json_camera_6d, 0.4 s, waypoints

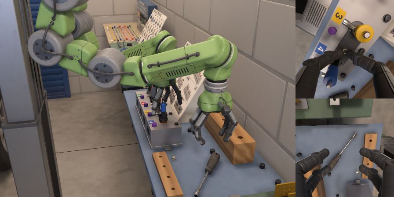R 189 110 935, 2 91 41, -98 9 -16, 55, tips 18 -36 146, 18 35 146, -18 36 146, -18 -36 146. L 65 29 1268, 2 91 40, 75 -28 60, 3, tips 18 10 147, 18 -9 146, -18 -74 147, -18 74 147. Base. Camera 682, -2 -91 -41
{"right": {"position": [0.189, 0.110, 0.935], "rotation": [0.186, 0.401, -0.897, -0.982, 0.091, -0.163], "gripper": 0.055, "thumb": [0.018, -0.036, 0.146], "index": [0.018, 0.035, 0.146], "middle": [-0.018, 0.036, 0.146], "ring": [-0.018, -0.036, 0.146]}, "left": {"position": [0.065, 0.029, 1.268], "rotation": [-0.665, -0.291, 0.688, 0.747, -0.280, 0.603], "gripper": 0.003, "thumb": [0.018, 0.010, 0.147], "index": [0.018, -0.009, 0.146], "middle": [-0.018, -0.074, 0.147], "ring": [-0.018, 0.074, 0.147]}, "base": [0.000, 0.000, 0.000]}

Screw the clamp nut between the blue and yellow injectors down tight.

{"right": {"position": [0.189, 0.110, 0.935], "rotation": [0.186, 0.399, -0.898, -0.982, 0.091, -0.163], "gripper": 0.055, "thumb": [0.018, -0.036, 0.146], "index": [0.018, 0.036, 0.146], "middle": [-0.018, 0.036, 0.146], "ring": [-0.018, -0.036, 0.146]}, "left": {"position": [0.069, 0.027, 1.272], "rotation": [-0.867, -0.187, 0.461, 0.498, -0.358, 0.790], "gripper": 0.003, "thumb": [0.018, 0.009, 0.148], "index": [0.018, -0.009, 0.146], "middle": [-0.018, -0.073, 0.147], "ring": [-0.018, 0.073, 0.147]}, "base": [0.000, 0.000, 0.000]}
